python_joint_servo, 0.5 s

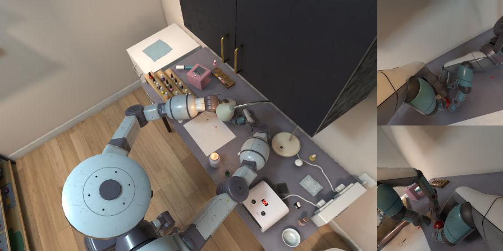R joints 93 -10 -70 22 132 -56 -22, 826 328 15, -58 68 -45, 76 65 -1, 12, tips 23 36 154, 23 80 155, 9 56 79. L joints 75 51 -47 99 37 -72 48, 817 334 58, 0 0 -100, -99 -17 0, 3, tips 22 -46 153, 34 -69 154, 9 -70 155. Torso joints 392. Base. Camera 316 -329 1339, 17 50 -85, 83 -54 -16
right.servo_j([1.625, -0.170, -1.220, 0.380, 2.310, -0.970, -0.384])
right.gripper.move(0.012)
right.move_thumb(0.023, 0.036, 0.154)
right.move_index(0.023, 0.080, 0.155)
right.move_middle(0.009, 0.056, 0.079)
left.servo_j([1.313, 0.891, -0.823, 1.732, 0.652, -1.261, 0.839])
left.gripper.move(0.003)
left.move_thumb(0.022, -0.046, 0.153)
left.move_index(0.034, -0.069, 0.154)
left.move_middle(0.009, -0.070, 0.155)
torso.move(0.392)
base.move(0.000, 0.000, 0.000)

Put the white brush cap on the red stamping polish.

right.servo_j([1.626, -0.174, -1.219, 0.371, 2.311, -0.973, -0.388])
right.gripper.move(0.000)
right.move_thumb(0.022, 0.042, 0.152)
right.move_index(0.024, 0.072, 0.153)
right.move_middle(0.009, 0.056, 0.080)
left.servo_j([1.339, 0.941, -0.839, 1.644, 1.011, -1.038, 0.249])
left.gripper.move(0.000)
left.move_thumb(0.023, -0.060, 0.148)
left.move_index(0.032, -0.063, 0.152)
left.move_middle(0.008, -0.063, 0.151)
